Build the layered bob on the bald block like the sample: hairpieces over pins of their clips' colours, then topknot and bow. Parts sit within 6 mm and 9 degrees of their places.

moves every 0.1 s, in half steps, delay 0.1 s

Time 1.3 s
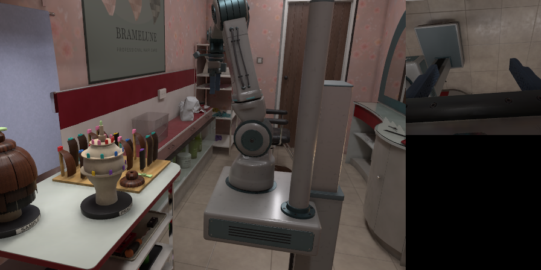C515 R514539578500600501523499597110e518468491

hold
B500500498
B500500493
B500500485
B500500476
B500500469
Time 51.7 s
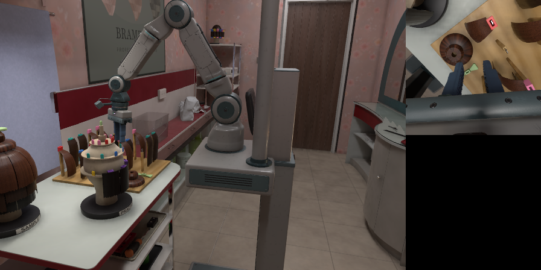C515 R413588553495600496432500573030e476466545

R471502591500540500500
R471500591500540500500
R471500591500540500500
R468502591500540500500
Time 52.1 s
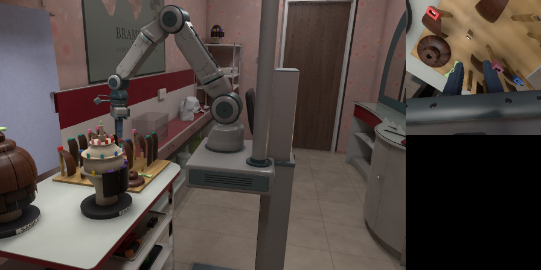C515 R407588574494600497458500591030e470471552

R469502593500540500500
R471504591501540499500
R471508591501540499500
R471514591500540500500
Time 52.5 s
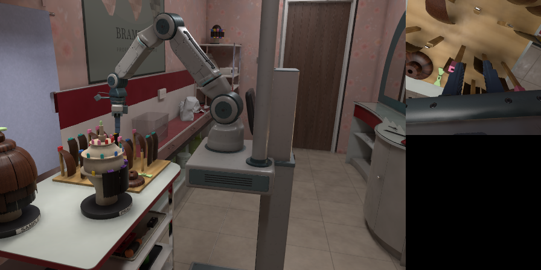C515 R402588591494600499482500598030e465476557

R469516593500540500500
R471516591500540500500
R472514587501538501500
R478512570501532501500
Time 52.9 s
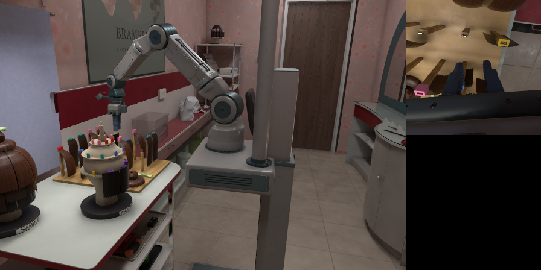C515 R395592612495600500514500599030e457487567

R484508550500522500500
R491504525500512500500
hold
hold
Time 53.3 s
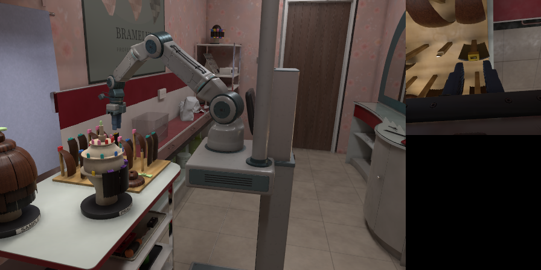C515 R393593621495600501527500596030e454492570

hold
R499518499500496500500
R499536499
R500538500501496499500
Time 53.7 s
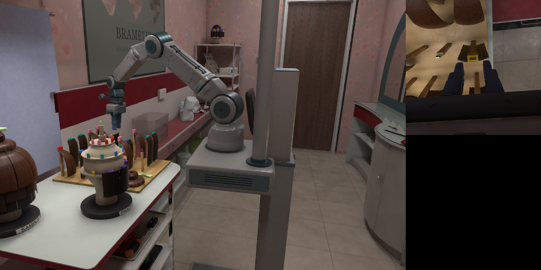C515 R393595620495600501526500596030e453493571

R500522500
R501508499
hold
hold
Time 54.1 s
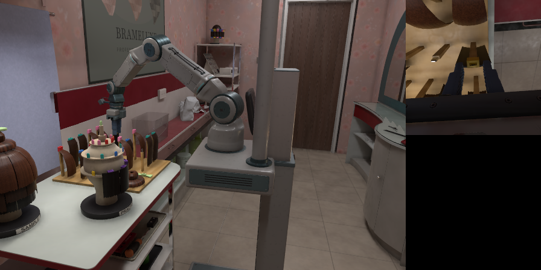C515 R393599620495600502525499597030e452494571

R499502501500500500484
hold
hold
hold
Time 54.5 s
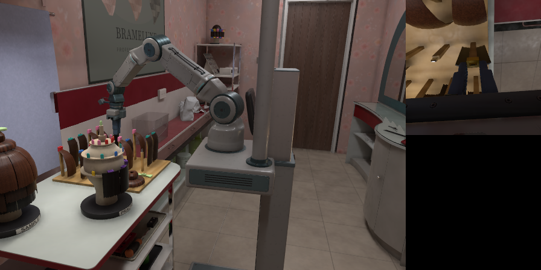C515 R393599621495600502525499597018e452494571

hold
R500502500500500500493
R500502500500500500504
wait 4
R500482500
R501460499
R503426497
R504402499
R503388500
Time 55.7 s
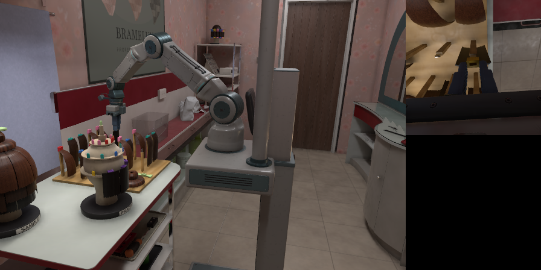C515 R393592620495600502525499597018e455491569

R503388497500502500500e528460477
R508396485500504500500
R515408464500508500500
R530436436500516500500
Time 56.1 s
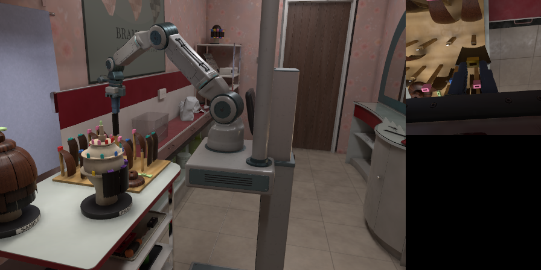C515 R394570619495600502526499596018e461482565

R539464411500522500500
R545482399499526499500
R547486398499526499500
R545488399500526500500
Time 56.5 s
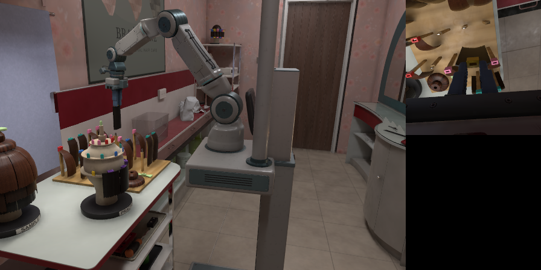C515 R400560603494600503540500592018e471471553

R547488398500526500500
R547494398500526500500
R547502398499526499500
R547506398500526497500
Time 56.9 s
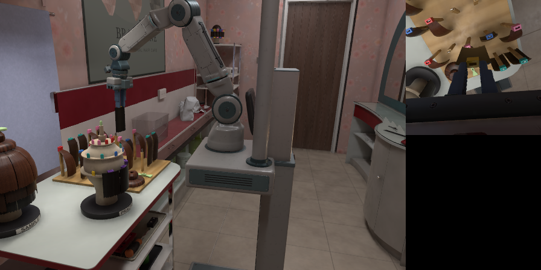C515 R409558582494600504556500583018e483462542

R547506398500526500500
R547504398500526500500
R547502398500526500500
R545500399500526500500
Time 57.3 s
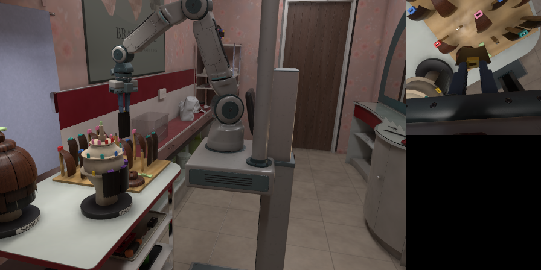C515 R420559558496600505572500569018e497457535

R545500399500526500500
R548500399500526500500
R547500398500526500500
R547500398500526500500
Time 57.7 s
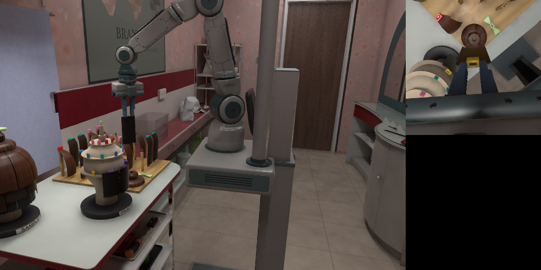C515 R427560540496600506582500557018e505455534

R545500399500526500500
R545502399497528500500
R542500396497528500500
R534500393500526500500
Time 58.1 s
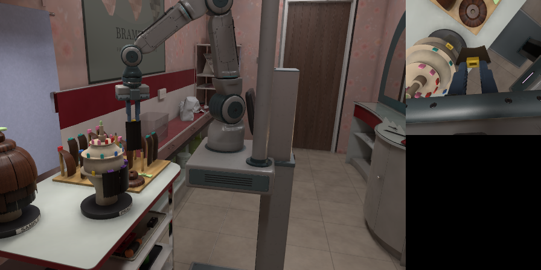C515 R436560519497600506591500541018e510454533

R521500392500526500500
R504502391500528500500
R487502391500528500500
R468502396499526501500
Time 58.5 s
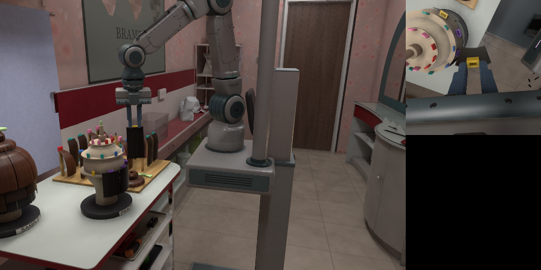C515 R440560494498600507598500520018e505456525

R452506402499526501500
R440526419499524501500e438532429
R434550439500522500500
R430572458500520500500
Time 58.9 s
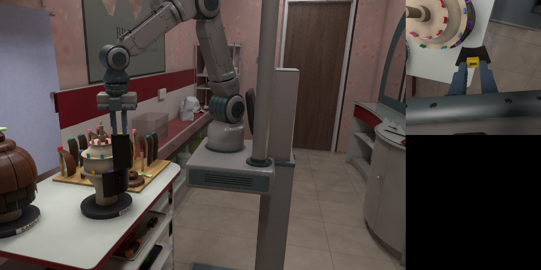C515 R432562477499600507600500505018e496460515

R430582473499518501500
R428584482499518501500
R431580485499516501500
R442566491499512501500
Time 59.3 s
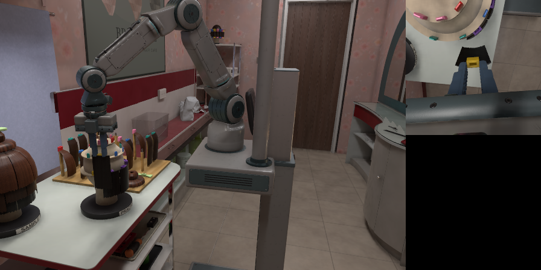C515 R416580470500600507599500490018e477473500

R462546495499508501500
R482522498
R494508500500502500500
R499500501
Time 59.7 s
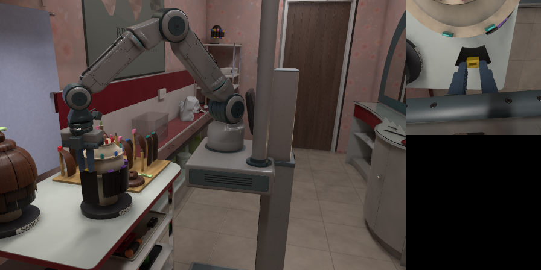C515 R409588468500600507599501485018e472478498

hold
R500498506
R502498526
R503498547
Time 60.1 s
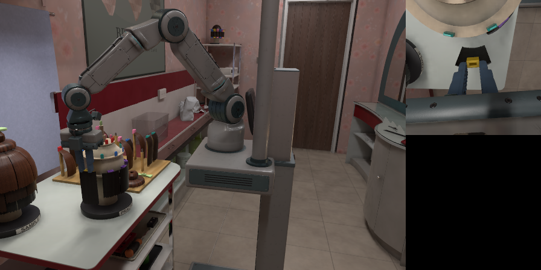C515 R409588469501600507599500484018e472478498

R503500550
R503502535
R501506518501500501500
R501508510
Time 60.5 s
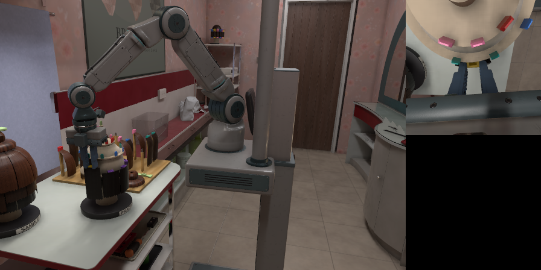C515 R409588478501600507599500484018e473476502

R500510506
R500514503
R499516501
R500516500
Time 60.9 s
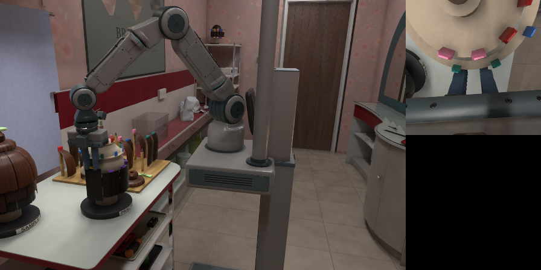C515 R409590478500600507599501484018e472476502

R500516500
R500516500
hold
R500504500
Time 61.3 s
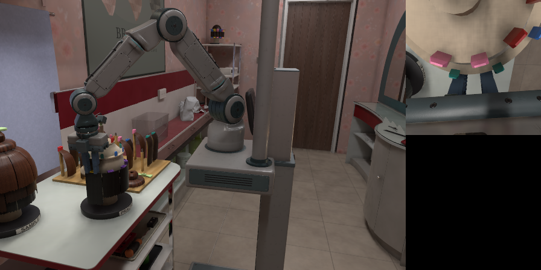C515 R409593478500600507599501484018e471478500

hold
hold
R500502500500500500510
R500502500500500500507
hold
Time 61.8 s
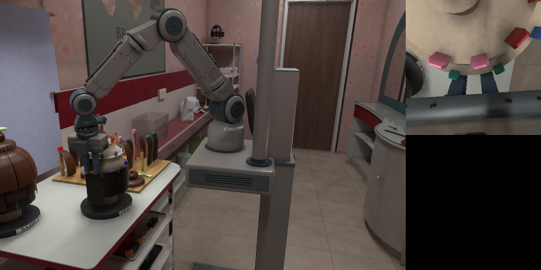C515 R409594478500600507599501484028e471478500

R501502501
hold
hold
R498482486
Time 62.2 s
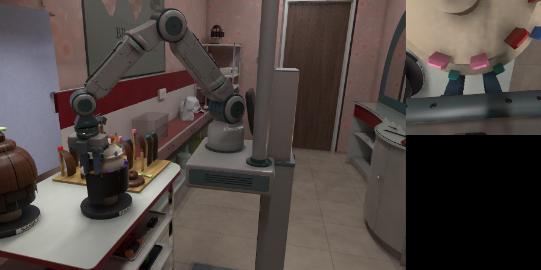C515 R409594478500600507599501484026e471478500

R498460472500498500504
R504428475499496501500
R513410496500492500500
R525402523500486500500
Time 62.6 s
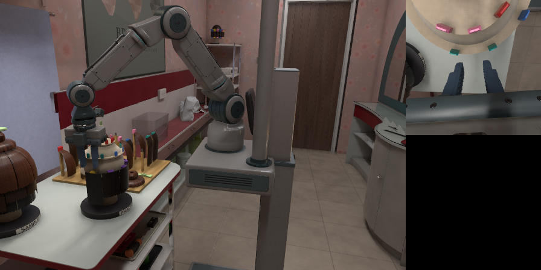C515 R410581475500600507599501487030e476473502

R538410541500482500500
R552426558500476500500
R560444572501470499500
R560468584501468499500
